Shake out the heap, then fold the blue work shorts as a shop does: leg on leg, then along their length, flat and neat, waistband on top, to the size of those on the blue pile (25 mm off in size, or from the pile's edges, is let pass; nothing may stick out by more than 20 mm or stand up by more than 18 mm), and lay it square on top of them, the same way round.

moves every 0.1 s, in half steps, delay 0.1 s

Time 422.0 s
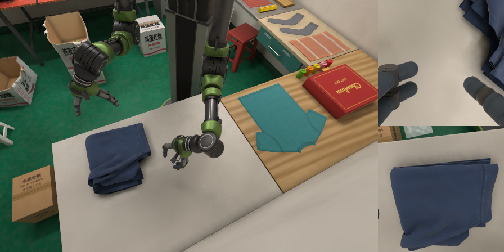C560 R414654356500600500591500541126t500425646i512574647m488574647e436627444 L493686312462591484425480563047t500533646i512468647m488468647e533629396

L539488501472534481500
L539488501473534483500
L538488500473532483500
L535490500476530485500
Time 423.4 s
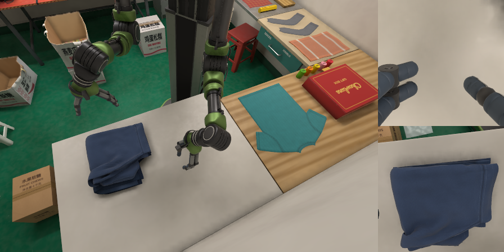C560 R414653356500600500591500541126t500425646i512574647m488574647e436627444 L503683312470591471448510585047t500533646i512468647m488468647e533629399

R516500505 B505497496
R520502503 B506496495
R526500504500498500500 B507496494
R531498507500496500500 B509495493
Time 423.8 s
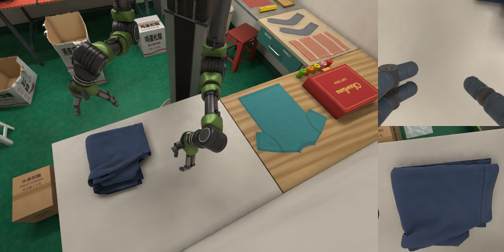C560 R413654356500600500591500541126t500425646i512574647m488574647e434627444 L499683310469591471449510586047t500533646i512468647m488468647e530629397

R535498507 B510495493
R540500508500496500500 B511494492
R542500507500496500500 B511493491
R547500508498494499500 B512492490
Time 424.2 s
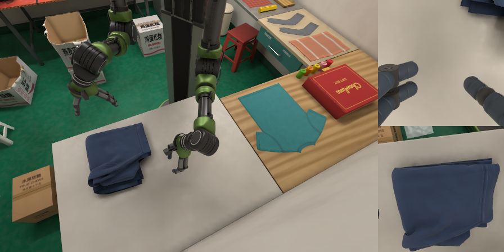C560 R413654356499600500591501541126t500425646i512574647m488574647e431628444 L491683307469591472451510587047t500533646i512468647m488468647e524629394

R549498509498494499500 B513492490
R551498508499494497500 B514492490
R554498507501494498500 B514492489
R556500508 B515492489
